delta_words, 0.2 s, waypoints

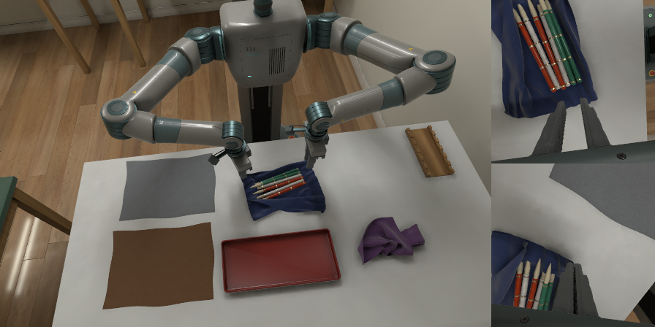R -69 1019 555, 6 100 1, -44 2 90, 2. L 178 982 582, 0 100 0, -11 0 99, 26. Base. Camera 1934, -5 86 51, 100 6 0

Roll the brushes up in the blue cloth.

R left 1 away 3 cw 6 tipleft 3 close 2 L right 0 tipaway 0
